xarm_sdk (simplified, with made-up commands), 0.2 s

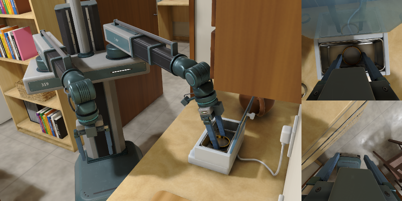R 636 -20 44, 0 0 -100, 0 -100 0, 80. L 726 386 55, 22 22 -95, 71 -70 0, 64. Camera 1373 26 625, -85 18 -49, 25 96 -9
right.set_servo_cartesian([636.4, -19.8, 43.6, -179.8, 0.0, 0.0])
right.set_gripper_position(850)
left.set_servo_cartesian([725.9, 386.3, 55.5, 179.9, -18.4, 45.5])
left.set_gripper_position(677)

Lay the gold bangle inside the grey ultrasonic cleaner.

right.set_servo_cartesian([636.3, -19.9, 43.5, -179.8, 0.0, 0.0])
left.set_servo_cartesian([725.5, 386.4, 55.2, 179.9, -18.0, 45.5])
left.set_gripper_position(836)
